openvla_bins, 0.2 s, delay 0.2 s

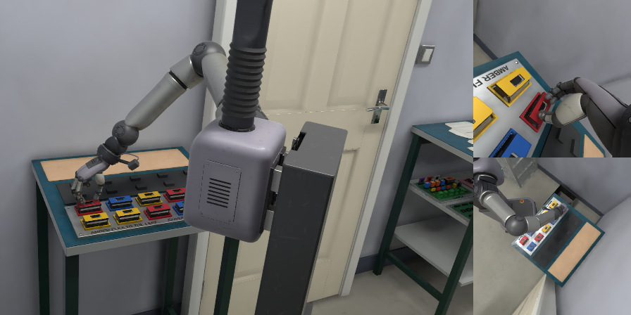R -394 108 1388, -13 90 41, -87 10 -48, 22, tips 12 21 104, 20 56 105, 5 56 105, -9 34 55. Base. Camera 1626, 13 -90 -41

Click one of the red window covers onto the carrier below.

128 132 129 128 128 128 70 128 128 128 128 129 128 128 128 128 128 128 128 128 128 128
